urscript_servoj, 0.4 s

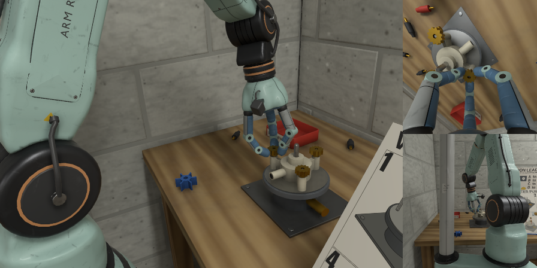R joints -30 9 119 -22 45 -76, 361 161 107, 11 -15 -98, -51 84 -19, 19, tips 0 -19 146, 16 7 145, -15 8 145. Torso joints 264. Base. Camera 119 -375 421, 16 89 -42, 97 -21 -9
servoj([-0.5309, 0.1638, 2.0771, -0.3781, 0.7888, -1.3221])
rq_move(221)
set_thumb([0.000, -0.019, 0.146])
set_index([0.016, 0.007, 0.145])
set_middle([-0.015, 0.008, 0.145])
set_torso([0.264])
set_base([0.000, 0.000, 0.0000])

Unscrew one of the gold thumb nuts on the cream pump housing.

servoj([-0.5367, 0.1626, 2.0775, -0.3881, 0.7958, -2.2403])
rq_move(247)
set_thumb([0.000, 0.001, 0.135])
set_index([-0.007, -0.006, 0.131])
set_middle([0.010, -0.004, 0.128])
